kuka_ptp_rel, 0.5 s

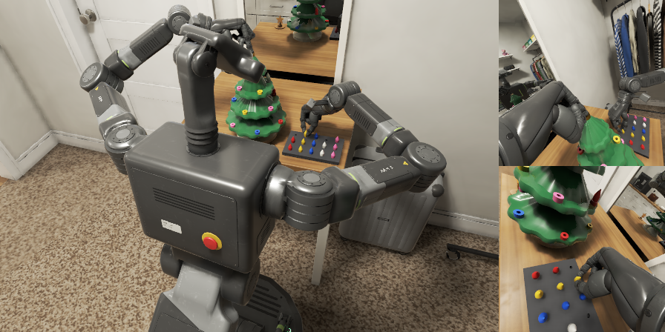R joints 82 41 -72 97 86 -61 4, 530 -87 839, -14 11 -98, 63 77 0, 0, tips 14 36 124, 17 57 125, 7 43 69, -10 40 62, -21 40 55. L joints 102 55 -63 106 106 -49 17, 510 99 1120, 10 -58 -81, -69 55 -47, 0, tips 21 -43 80, 18 -45 124, 6 -44 74, -10 -40 66, -22 -39 60. Torso joints 188. Base. Camera -377 -325 1596, 63 33 -70, 40 -91 -7

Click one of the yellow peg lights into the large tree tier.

R: PTP_REL {A1 5.89, A2 -7.55, A3 1.99, A4 -9.47, A5 3.51, A6 -5.93, A7 -2.53}
R: GRIP(0.1)
R: SET_thumb({thumb_x 0.1, thumb_y 1.2, thumb_z -0.1})
R: SET_middle({middle_x 0.0, middle_y 0.1, middle_z -3.1})
R: SET_ring({ring_x 0.2, ring_y 0.4, ring_z -3.9})
R: SET_little({little_x -0.6, little_y -0.1, little_z -2.3})
